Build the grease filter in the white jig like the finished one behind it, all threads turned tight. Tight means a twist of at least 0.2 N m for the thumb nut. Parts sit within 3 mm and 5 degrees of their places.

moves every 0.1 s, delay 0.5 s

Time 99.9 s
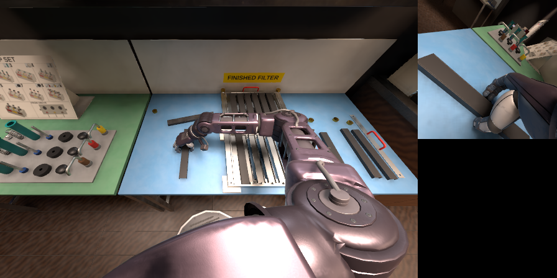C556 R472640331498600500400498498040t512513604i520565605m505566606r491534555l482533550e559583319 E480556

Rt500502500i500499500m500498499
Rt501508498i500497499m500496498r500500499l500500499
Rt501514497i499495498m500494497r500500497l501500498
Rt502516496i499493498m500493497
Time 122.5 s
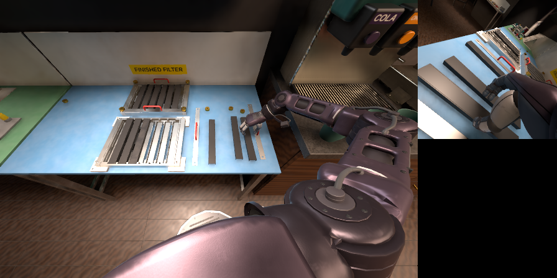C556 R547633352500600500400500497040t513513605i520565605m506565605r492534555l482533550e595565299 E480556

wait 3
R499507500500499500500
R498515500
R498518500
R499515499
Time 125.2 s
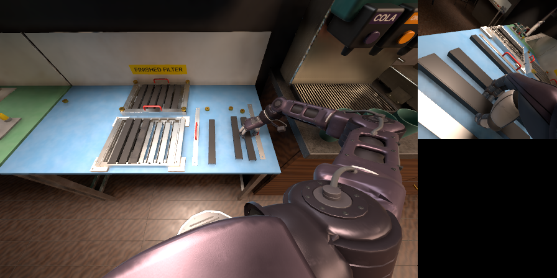C556 R547640352500600500400500496027t513520604i520560605m505559605r492534552l483534547e594568301 E480556

R497473499
R493463499r500501498
R480465499
R463478497e494495509
R448491496
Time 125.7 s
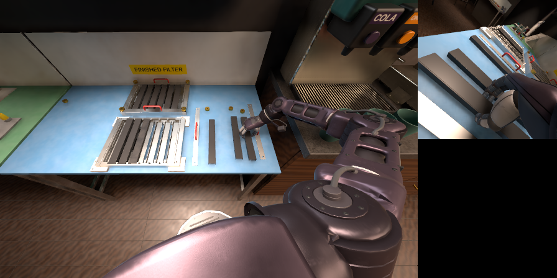C556 R547639351500600500400500496027t513520604i520559605m505559605r492534550l482534545e594568300 E480556

R443496497500501501500r499501499l500501499
R443499496
R444499495
R443499495
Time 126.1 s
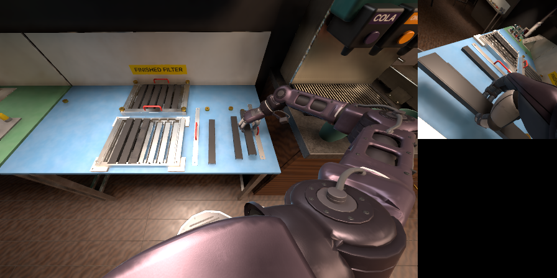C556 R541626351500600500400500496027t513520604i520559605m505559605r492535548l482534544e596564300 E480556

R443499496500501500500e469508523
R443499496e467505523
R444499495
R443498495
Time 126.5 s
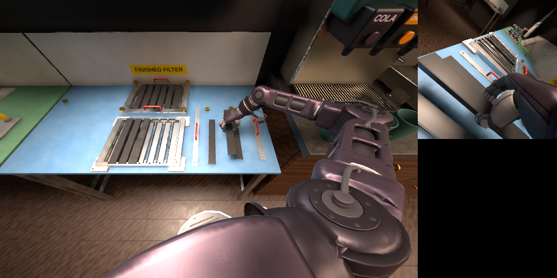C556 R519625350500600500400500497027t513520604i520559605m505559605r491536547l482535543e589566306 E480556

R444498495
R443499495
R443499496500501501500
R443499496e453502511
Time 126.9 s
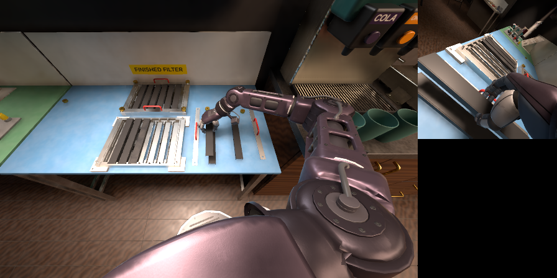C556 R496625348500600500400500498027t513520604i520559605m505559605r491536547l482535543e576569316 E480556

R445499495t500515497
R454505495501501500500
R468516496
R483519498
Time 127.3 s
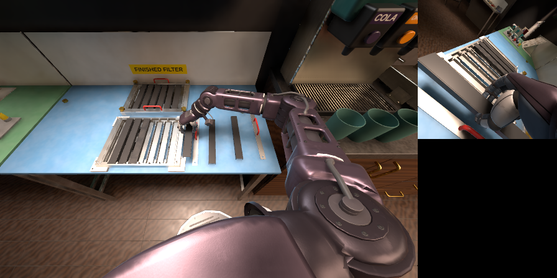C556 R473625347500600499400500498027t513520604i520559605m505559605r491536547l482535543e559572323 E480556

R494511499
hold
hold
hold
